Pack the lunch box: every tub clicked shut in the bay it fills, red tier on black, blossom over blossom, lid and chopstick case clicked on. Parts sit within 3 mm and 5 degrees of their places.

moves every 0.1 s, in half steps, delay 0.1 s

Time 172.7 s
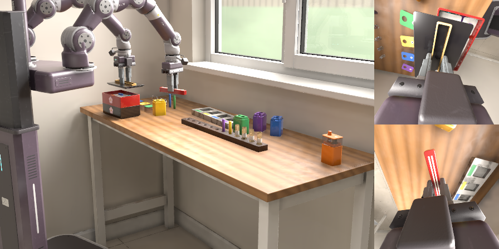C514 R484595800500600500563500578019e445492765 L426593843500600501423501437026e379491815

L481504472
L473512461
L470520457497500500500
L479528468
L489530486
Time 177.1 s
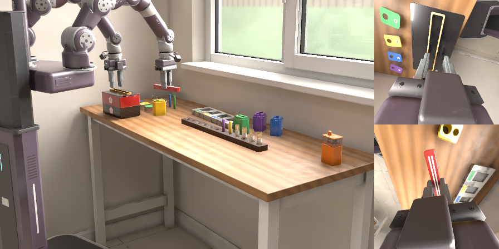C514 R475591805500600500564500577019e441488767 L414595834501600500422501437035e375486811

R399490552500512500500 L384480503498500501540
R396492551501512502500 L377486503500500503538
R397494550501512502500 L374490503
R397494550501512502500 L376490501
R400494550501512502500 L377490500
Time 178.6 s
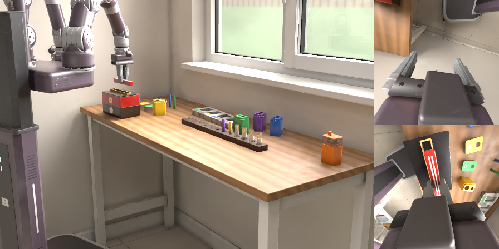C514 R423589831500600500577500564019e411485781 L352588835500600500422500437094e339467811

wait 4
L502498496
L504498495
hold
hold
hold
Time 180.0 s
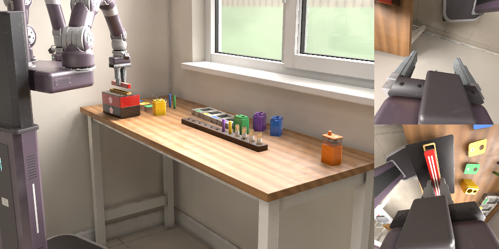C514 R420593832500600500577500564019e410487783 L353588835500600500422500437094e339467811

R499524498
R500520497
R500518497
R499522496
R501524494
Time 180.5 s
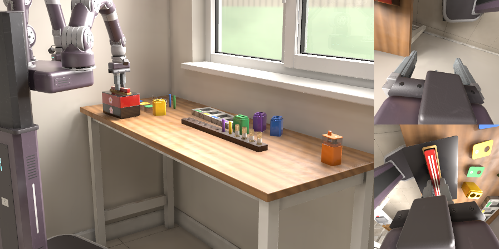C514 R419599832501600500577499564019e410492786 L353588835500600500422500437094e339467811

hold
hold
R502508493
R502502493
R502500493
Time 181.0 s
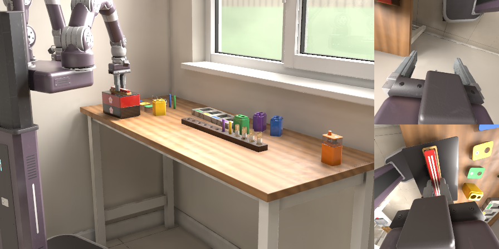C514 R419599832500600502577499564019e410492786 L353589835500600500422500437094e340467811

hold
R501500494
R501500494497502500500
hold
R501500494497500500510
R501500494497500500509
hold
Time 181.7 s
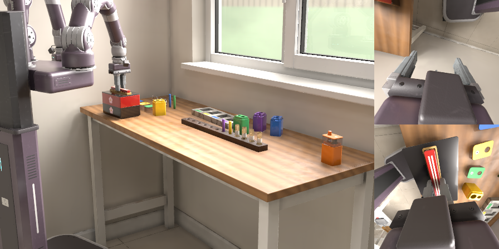C514 R420599832499600501577500564028e410492785 L353588835500600500422500437094e339467811

R499498498
R499496498
R499486498
R501472494
R505456484
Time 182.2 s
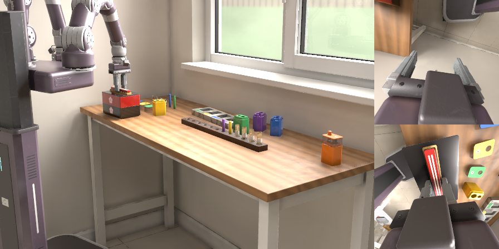C514 R420599832500600500577500564028e410492785 L353588835500600500422500437094e339467811

R512444466
R521438442
R526436422500500500540
R529440413498500501540
R530446414497500500540
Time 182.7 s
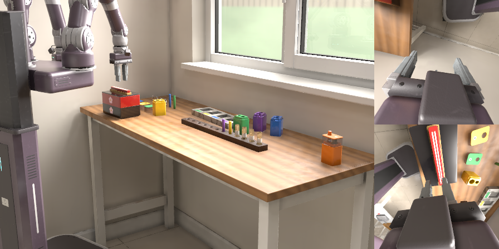C514 R424585821500600501577500563028e411478774 L353588835500600500422500437094e339467811

R526458428497500500540
R518470444499500498540
R512482466499500498540
R507490482497500500530
hold
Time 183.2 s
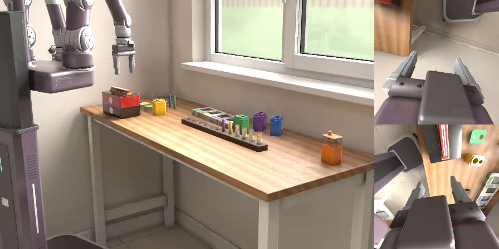C514 R429575804500600501577499563071e412468760 L353588835500600500422500437094e339467811

R500498497500500500500
hold
R498498497
hold
hold
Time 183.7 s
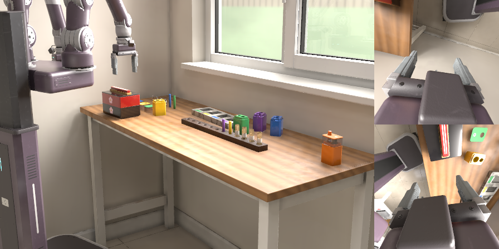C514 R430575804500600500577500563094e412468759 L353588835500600500422500437094e339467811

hold
hold
hold
hold
hold
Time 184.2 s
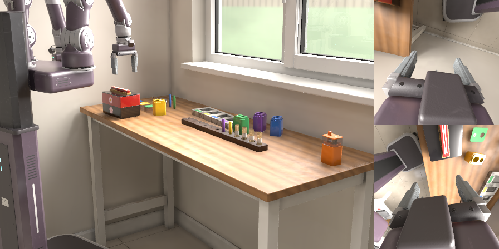C514 R430575804500600500577500563094e412468759 L353588835500600500422500437094e339467811

hold
hold
hold
hold
hold
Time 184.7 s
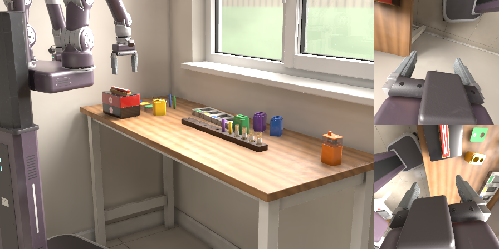C514 R430575804500600500577500563094e412468759 L353588835500600500422500437094e339467811

done
